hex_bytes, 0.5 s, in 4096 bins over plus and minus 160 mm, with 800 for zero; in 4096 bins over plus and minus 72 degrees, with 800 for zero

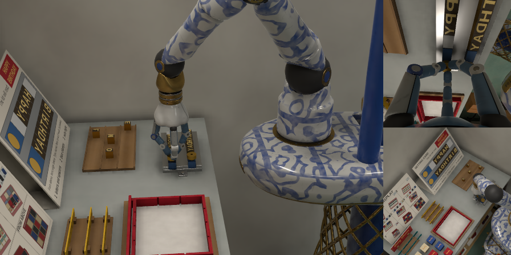R -63 799 1418, 0 100 -1, 93 0 -36, 12, tips 0 -12 143, 12 4 144, -14 9 145. Base. Camera 851, -1 46 89, 100 2 0

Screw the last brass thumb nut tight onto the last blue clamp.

800800800800800800C5180068A8AF9C390C91E63F8FF924800800800
